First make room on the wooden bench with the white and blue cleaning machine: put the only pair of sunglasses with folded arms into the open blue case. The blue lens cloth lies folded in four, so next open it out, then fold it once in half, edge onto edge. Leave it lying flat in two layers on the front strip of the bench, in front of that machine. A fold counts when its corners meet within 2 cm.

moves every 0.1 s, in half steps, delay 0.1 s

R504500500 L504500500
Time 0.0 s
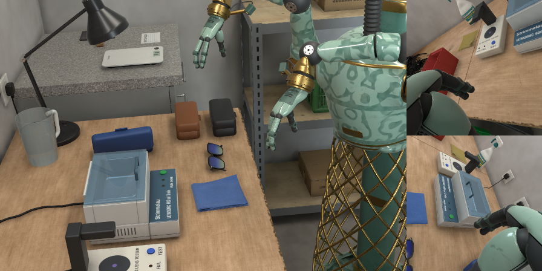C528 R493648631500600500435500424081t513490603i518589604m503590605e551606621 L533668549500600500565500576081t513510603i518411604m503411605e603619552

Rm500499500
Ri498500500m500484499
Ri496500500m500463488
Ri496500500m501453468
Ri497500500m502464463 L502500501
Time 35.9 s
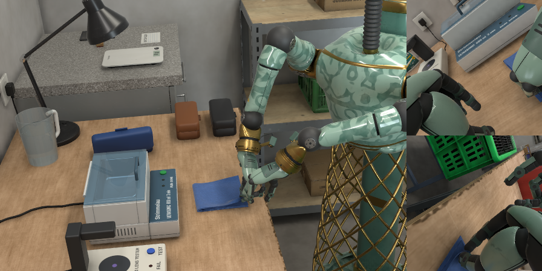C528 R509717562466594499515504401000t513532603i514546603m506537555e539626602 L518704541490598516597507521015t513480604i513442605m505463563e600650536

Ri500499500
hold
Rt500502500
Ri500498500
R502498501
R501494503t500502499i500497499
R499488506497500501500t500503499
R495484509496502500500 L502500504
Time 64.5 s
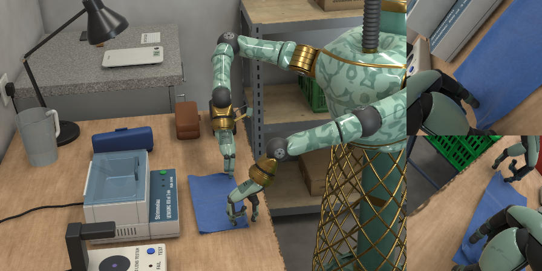C528 R502717597500599510501510401021t513516604i513563605m505537562e508649665 L508718540507600494598494519022t513484605i513437606m505463562e582663554

R503500515
R503500518
R504500516
R504498516 Li499500500
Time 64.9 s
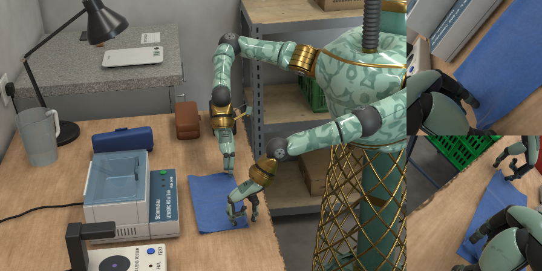C528 R502718600500599510501510401021t513516604i513563605m505537562e509651668 L508718540507600494598494519021t513484605i513437606m505463562e582663554

R504498516
R504500516
R505500512
R504500509
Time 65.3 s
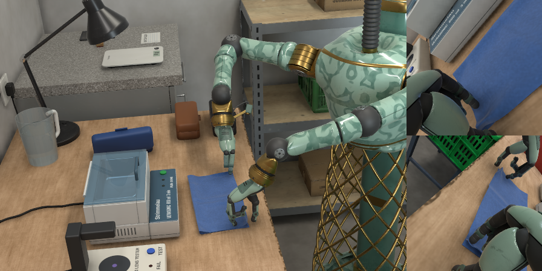C528 R502718603500599510501510401021t513516604i513563605m505537562e510654672 L508718540507600494598494519021t513484605i512437606m505463562e582663554

R503502506
Li500500499
R503498502
R503494502
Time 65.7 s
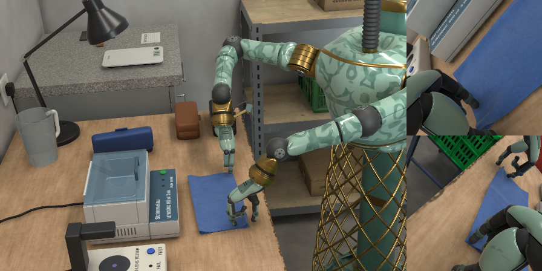C528 R502718605500599510501510401021t513516604i513563605m505537562e511655674 L508718540507600494598494519021t513484605i512437605m505463562e582663554

R503484502
R503476502
R503476502 Li500500501
R503480502
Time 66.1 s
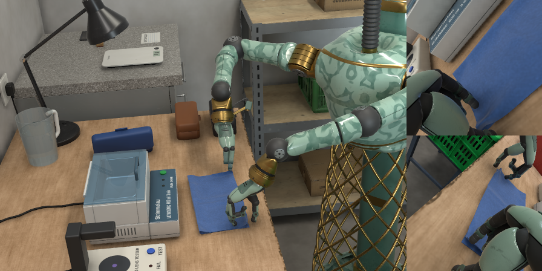C528 R502715605500599510501510401021t513516604i513563605m505537562e512656675 L508718540507600494598494519021t513484605i512438605m505463562e582663554

Li501500501
R504496500
hold
hold
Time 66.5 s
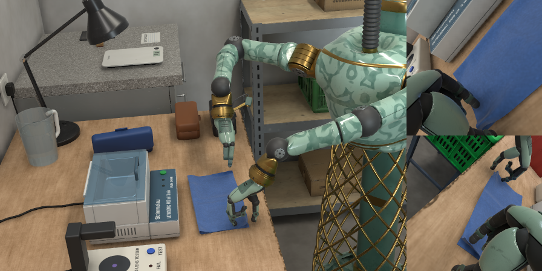C528 R502713605500599510501510401021t513516604i513563605m505537562e512656675 L508718540507600494598494519021t513484605i513437606m505463562e582663554

R505502496
R509506489
R508510486
R507512488
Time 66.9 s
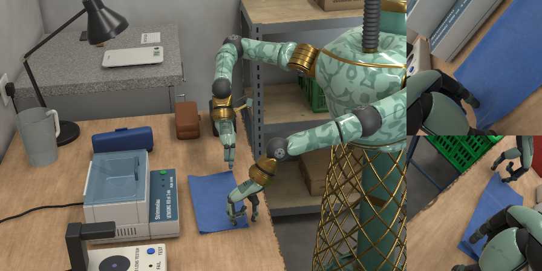C528 R502714603500599510501510401021t513516604i513563605m505537562e511655674 L508718540507600494598494519021t513484605i513437606m505463562e582663554

R507514492 Li499500499
R505514499
R504510505
R503506511
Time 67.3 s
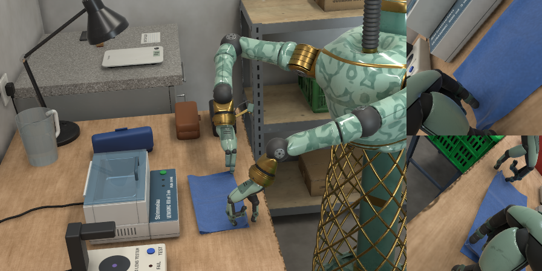C528 R503717602500599511501511401021t513516604i513563605m505537562e510653671 L508718540507600494598494519021t513484605i513438605m505463562e582663554

R504504514 Li500499500
R504502514
R504502514
R503502511 Li500500501
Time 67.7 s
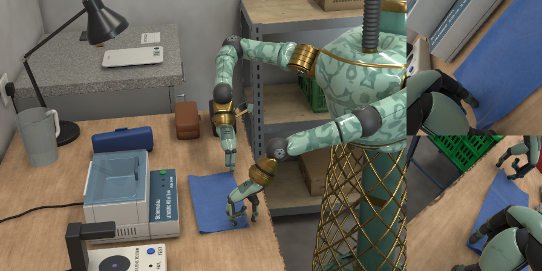C528 R503718604500599510501510401021t513516604i513563605m505537562e511655673 L508718540507600494598494519022t513484605i513437605m505463562e582663554

R503502506
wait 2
R503500502
hold
Ri500499500
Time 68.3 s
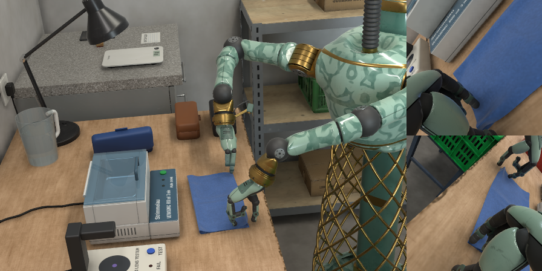C528 R503718605500599510501510401021t513516604i513563605m505537562e512657675 L508718540507600494598494519022t513484605i513437606m505463562e582663554

R503498502
R503494502
R503484502
R503476502
R503476502 Li500500499
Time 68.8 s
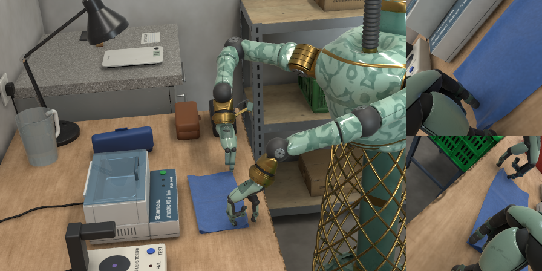C528 R503717606500599510501510401021t513516604i513562605m505537562e512657675 L508718540507600494598494519022t513484605i513437606m505463562e582663554

R503480502
R503488502
hold
hold
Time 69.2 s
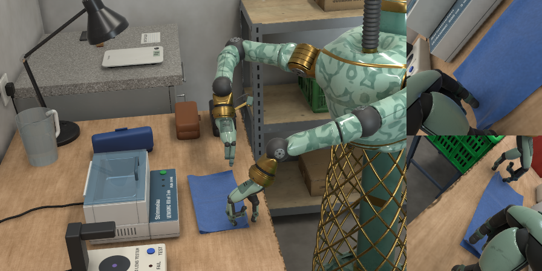C528 R503713606500599510501510401021t513516604i513562605m505537562e513658677 L508718540507600494598494519022t513484605i513437605m505463562e582663554

R503494502 L508494502
R505488503 L508486502e498506499
R506480506 L508478502i500500501e498500499
R507472508 L509470501
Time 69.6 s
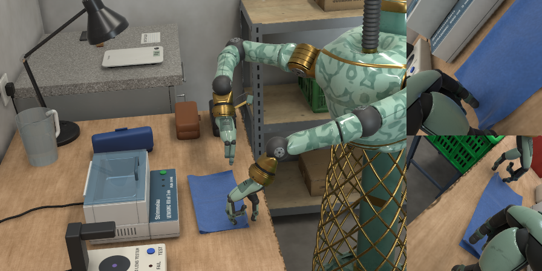C528 R503711606500599510501510401021t513516604i513562605m505537562e513659677 L508717540507600494598494518022t513484605i513437605m505463562e582663553

R508462514500504500500 L513456501501500503500
R511454520500508500500 L521446500503500506500
R517444526497512501500 L529434498504500509500
R519438532497516501500 L535424499505500512500
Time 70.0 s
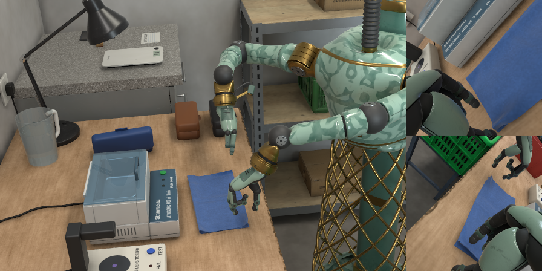C528 R504704609500599510498510401021t513516604i513562605m505537562e516662680 L510708540505600495598496518022t513484605i513437606m505463562e586657548

R519436534497518501500 L536422498504502514500
R518440533498516499500 L533430498505502512500
R512456523498512499500 L526448499504500509500
R508472514500508500500 L517466498501500505500
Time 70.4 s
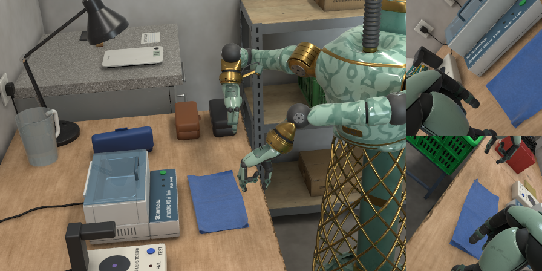C528 R507690616501600507485507401021t513516604i513562605m505537562e519669683 L516692539496600498598505518022t513484605i513437606m505463562e596648539

R505486507 L509484501501500503500
hold
hold
L504500500
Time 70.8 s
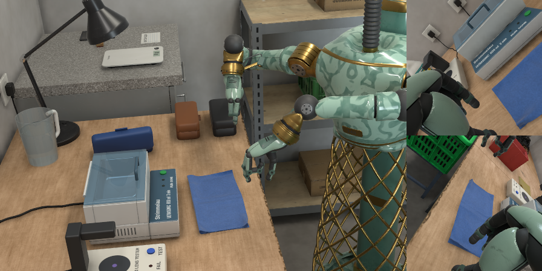C528 R508687618501600507482507402021t513516604i513562605m505537562e519669683 L518688539493600499598507518022t513484605i513437606m505463562e599645537

hold
hold
hold
hold
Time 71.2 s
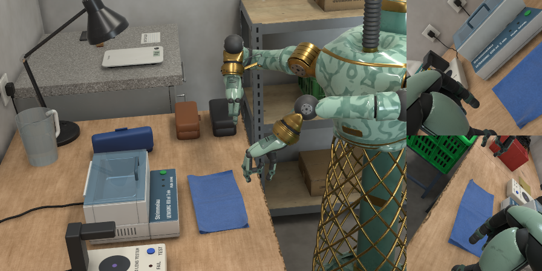C528 R508687617501600507482507402021t513516604i513562605m505537562e519669683 L518688539493600499598507518022t513484605i513437606m505463562e599645537

hold
hold
hold
hold
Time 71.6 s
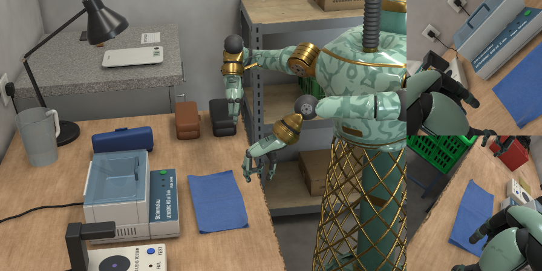C528 R508687617501600507482507402021t513516604i513562605m505537562e519669683 L518688539493600499598507518022t513484605i513437606m505463562e599645537

done
